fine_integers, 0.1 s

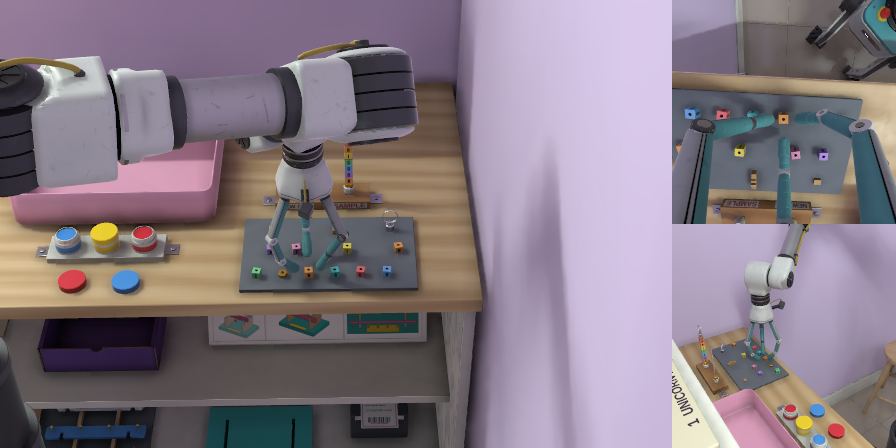R 522 -147 35, 0 0 -100, -21 98 0, 30, tips 0 -21 199, 19 11 199, -18 11 200. Base. Camera -436 -1002 1231, 58 48 -66, 63 -78 -2
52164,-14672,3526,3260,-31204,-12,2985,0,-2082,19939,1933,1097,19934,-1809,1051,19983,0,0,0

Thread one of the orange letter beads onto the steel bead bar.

52209,-14685,2305,3384,-31199,-29,1687,0,-1358,19938,1287,752,19930,-1391,820,19976,12,0,2
